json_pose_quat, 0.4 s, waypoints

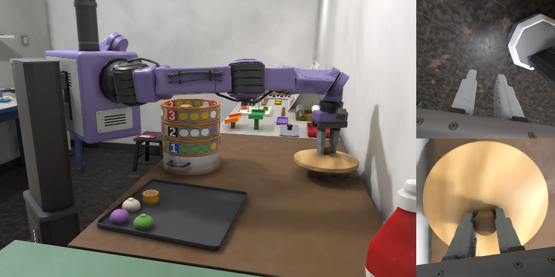R 597 -496 982, 0 0 -100, -88 47 0, 30. L 318 389 1092, 0 0 -100, -57 -82 0, 28. Base. Camera -342 -1074 1303, 60 75 -27, 78 -62 0
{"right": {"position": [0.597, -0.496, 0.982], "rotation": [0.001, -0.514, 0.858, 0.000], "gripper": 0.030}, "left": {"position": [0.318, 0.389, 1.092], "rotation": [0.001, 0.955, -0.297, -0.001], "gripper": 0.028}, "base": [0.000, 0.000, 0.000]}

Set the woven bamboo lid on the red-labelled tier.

{"right": {"position": [0.540, -0.426, 1.108], "gripper": 0.000}, "left": {"position": [0.317, 0.389, 1.092]}}
